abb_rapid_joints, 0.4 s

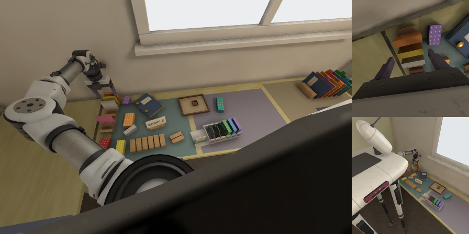R joints -45 97 105 63 -103 -81 0, 866 171 104, -1 0 -100, -27 -96 0, 88. Torso joints 635. Base. Head -20 56. Camera 236 -25 649, 52 -19 -83, -35 -94 0
MoveAbsJ [-45.4,96.6,105.0,62.6,-103.1,-80.6,0.4], vmax, fine, tool0;
g_MoveTo 88.1;
Set_torso [634.6];
Set_base [0.0,0.0,0.0];
Set_head [-20.3,56.2];

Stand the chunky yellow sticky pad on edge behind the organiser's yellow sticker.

MoveAbsJ [-44.9,95.0,107.1,62.4,-102.8,-78.0,0.3], vmax, fine, tool0;
